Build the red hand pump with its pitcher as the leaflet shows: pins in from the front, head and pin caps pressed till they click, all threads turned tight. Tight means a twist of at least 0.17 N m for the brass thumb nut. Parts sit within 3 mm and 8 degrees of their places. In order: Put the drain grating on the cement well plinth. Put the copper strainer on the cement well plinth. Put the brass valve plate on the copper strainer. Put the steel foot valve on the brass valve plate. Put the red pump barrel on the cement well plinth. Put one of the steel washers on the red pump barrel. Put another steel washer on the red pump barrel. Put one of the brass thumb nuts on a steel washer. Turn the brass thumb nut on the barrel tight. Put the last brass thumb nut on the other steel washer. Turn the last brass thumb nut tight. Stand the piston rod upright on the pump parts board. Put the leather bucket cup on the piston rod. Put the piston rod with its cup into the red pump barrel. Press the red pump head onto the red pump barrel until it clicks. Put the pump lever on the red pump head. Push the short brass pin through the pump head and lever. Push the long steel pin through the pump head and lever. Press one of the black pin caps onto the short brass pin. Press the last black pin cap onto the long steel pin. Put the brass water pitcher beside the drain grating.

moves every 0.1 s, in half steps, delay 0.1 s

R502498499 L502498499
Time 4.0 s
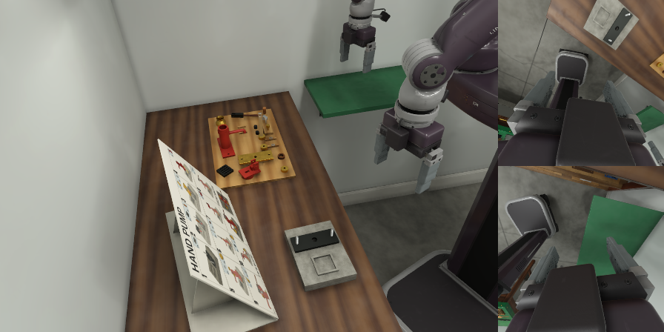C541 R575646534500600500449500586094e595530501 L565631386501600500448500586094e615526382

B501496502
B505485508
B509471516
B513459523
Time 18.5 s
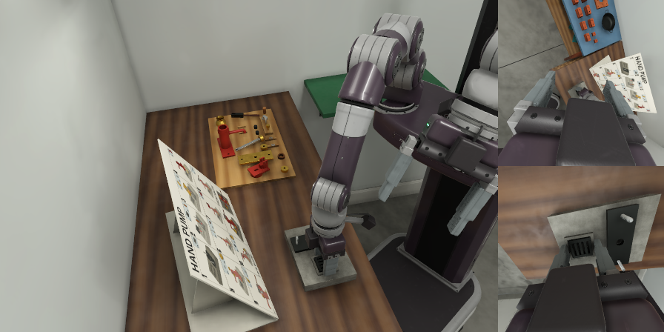C541 R528695381500600500480500598048e553585419 L552606338458587472413471540094e632541392

R501496502
R501476502
R500456507
R492456537503508498500
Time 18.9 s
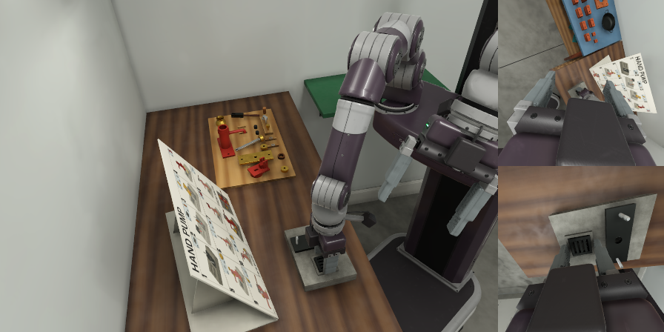C541 R529693381500600500480500598048e554583420 L551606338458587473413471540094e632541392

R485468572506518494500
R479482606508528490500
R478492627509532488500
R480496638511532487500
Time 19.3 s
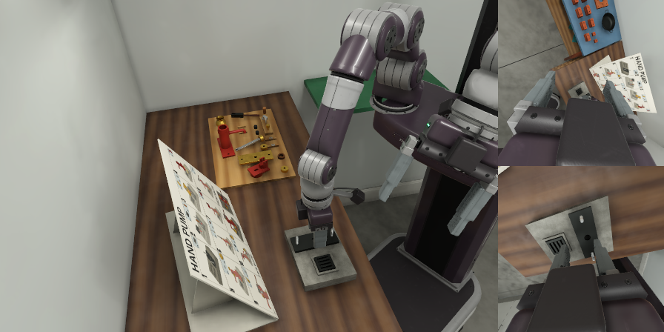C541 R526686395504600503491497600048e551575428 L552605338458587473413471540094e632541392

R483494639510532489476
R483494636508530490500
R483492636507528491500
R482492637506528494500
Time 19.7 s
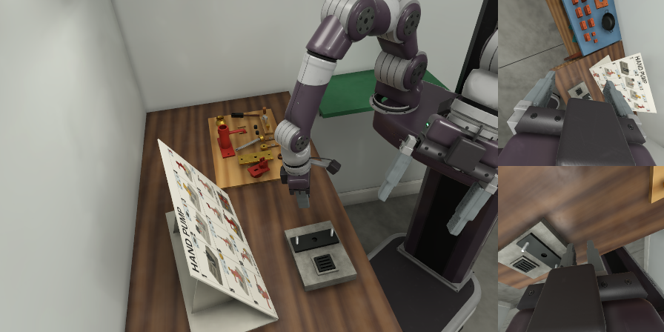C541 R521685427515599506517491598024e545570443 L551605339458587473413471540094e632541392

R482492637505528497500
R482494637503528498500
R483496636502528496500
R486496636502530496500
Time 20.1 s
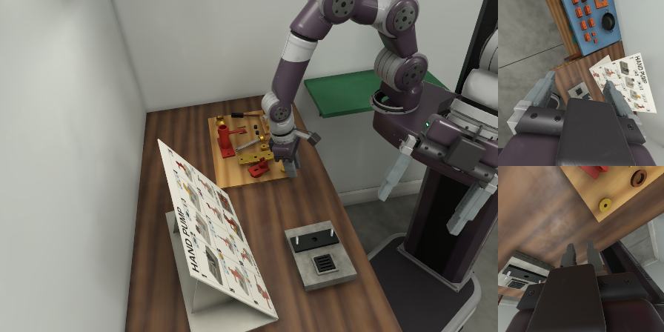C541 R517684456519598503536490593024e540567460 L551605339458587473413471540094e632541392

R488498635503530498500
R490498634502528499500
R492500635502528499500
R493502637504528500500
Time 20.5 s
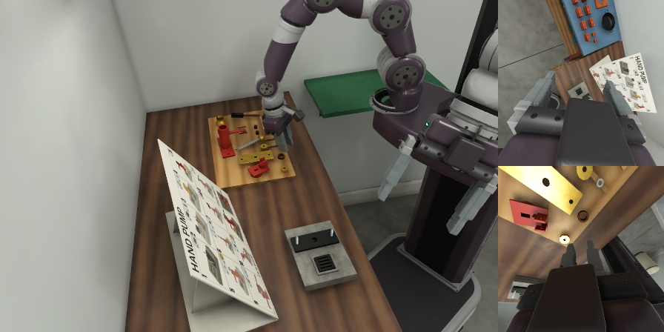C541 R514684484521598498555490583024e537567479 L551605339458587473413471540094e632541392

R492502638505528501500
R486502636504526502500
R481502635504526507500
R473500635506528510500
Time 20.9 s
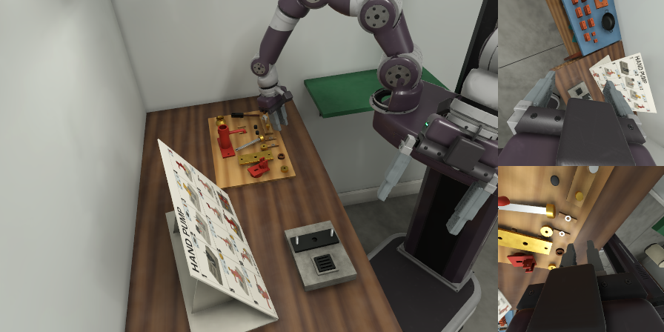C541 R511684513520598494571490569024e537571497 L551605339458587473413471540094e632541392

R466498634509530511500
R462498635509530515500
R460498631511530519500
R464504615511526519500
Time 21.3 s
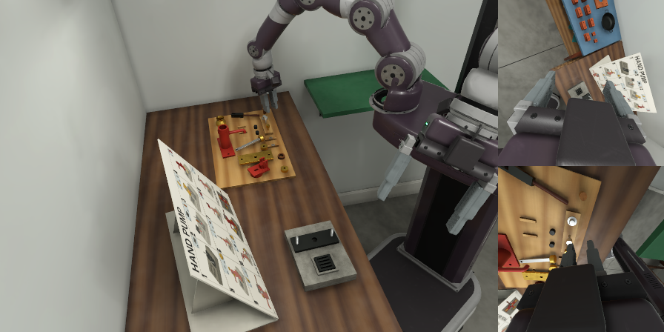C541 R504685541509599495585494552024e537577512 L551605339458587472413471540094e632541392

R471514592509522515500
R483528554506512510500
R495536519505504504500
R501526502
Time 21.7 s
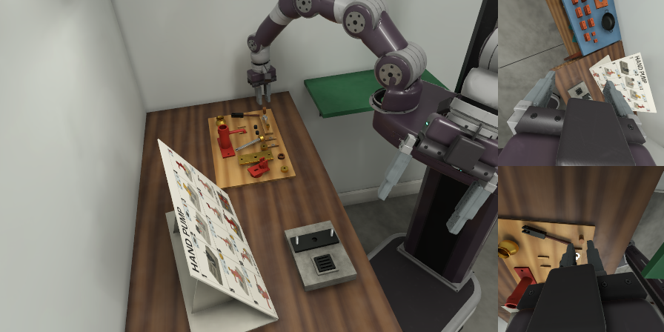C541 R499689557501600499592500540024e538586522 L551605339458586472413471540094e632541392

hold
R502500499
hold
hold
hold
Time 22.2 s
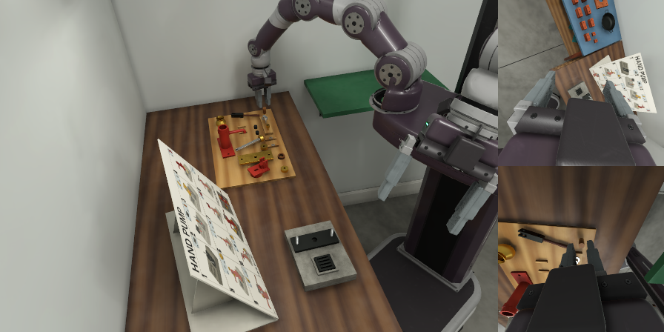C541 R498691557501600500592500540024e537588522 L551605339458587472413471540094e632541392

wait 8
R504504495
R506512494
R504516495
R502516499
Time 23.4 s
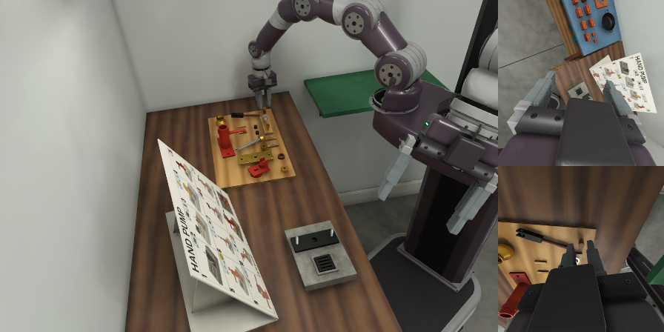C541 R499692557501600500592500540024e537588522 L551605339458587472413471540094e632541392

R500510500
hold
hold
R503498498501500502476
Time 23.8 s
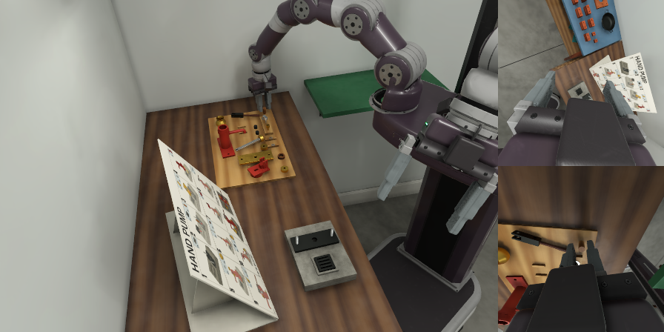C541 R499696557501600500592499540024e536590522 L551605339458587472413471540094e632541392

hold
hold
hold
hold
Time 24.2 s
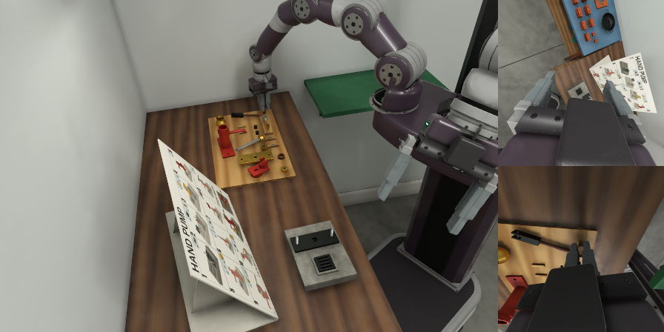C541 R499696556500600500592500540011e536590522 L551605339458587472413471540094e632541392

hold
R503474501
R504452495
R513454467500502496500
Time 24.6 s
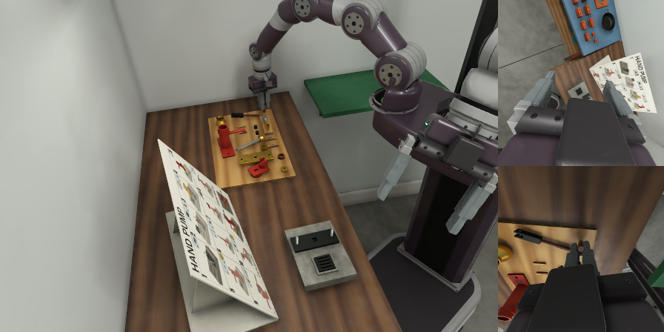C541 R499694557500600501592500540010e537588522 L551605339458587472413471540094e632541392

R523468430499504491500
R533482399498506489500
R535492379499506491500
R532496371499506491500
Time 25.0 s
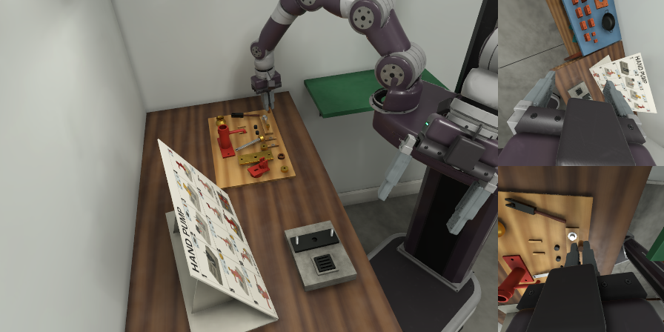C541 R504687540505600501593495537011e538578514 L551605339458587472413471540094e632541392

R528496367499504494500
R520496367498504497500
R515496365499504498500
R509494364497504499500
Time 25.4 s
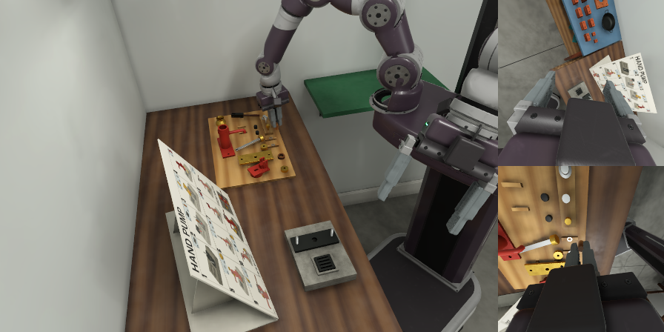C541 R508686513508600502594492534010e538571499 L551605339458587472413471540094e632541392

R509494364497504499500
R510492366498506501500
R513492366
R519494365498504501500
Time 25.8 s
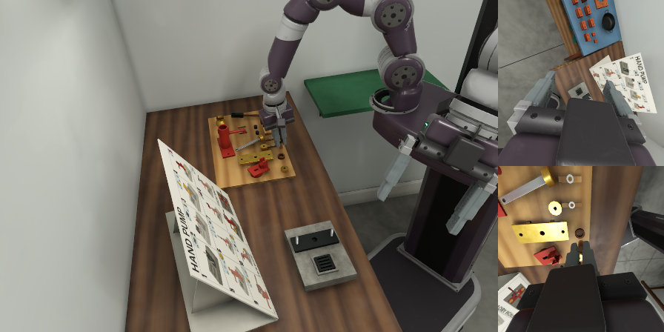C541 R510685484508600502595492530010e539567482 L551605339458587472413471540094e632541392

R522494366498504501500
R525494366498504501500
R526494368498504501500
R528492367497504502500
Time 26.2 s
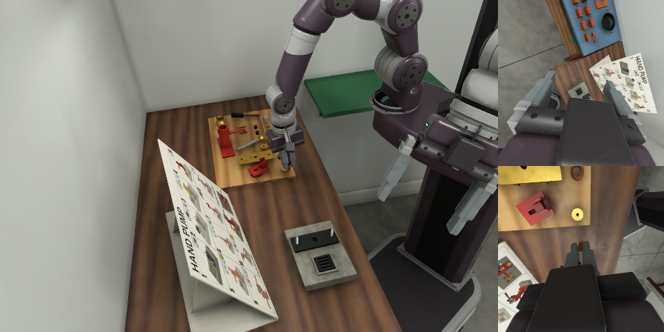C541 R514684456507600504596492528011e542565465 L551606339458587472413471540094e632541392

R528492367497504502500
R526490368498504504500
R523490367496506505500
R523490367496506505500
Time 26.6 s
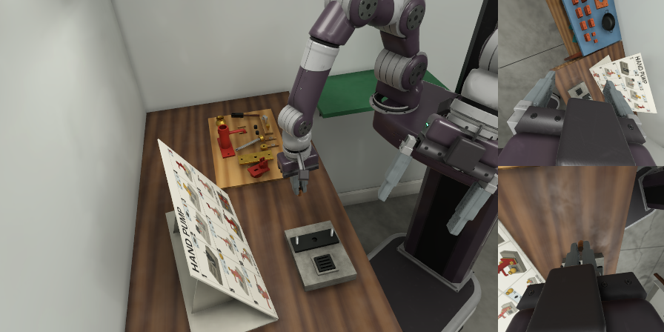C541 R519682428504600504597495525010e547566449 L551605339458587472413471540094e632541392

R524490369496504505500
R526498387496504505500
R521512411496504505500
R513530448
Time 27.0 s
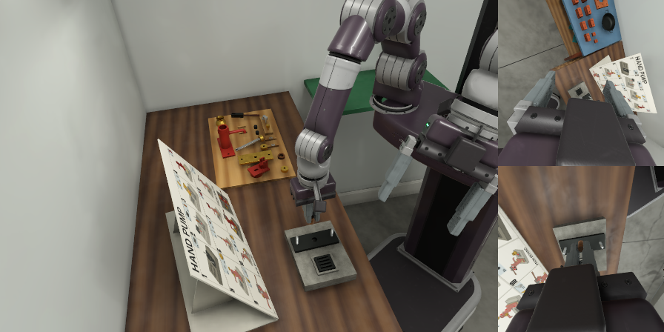C541 R524681403500600502598499521010e552569435 L552606338458587472413471540094e632541392

R505540481
R501528497
hold
R501500502
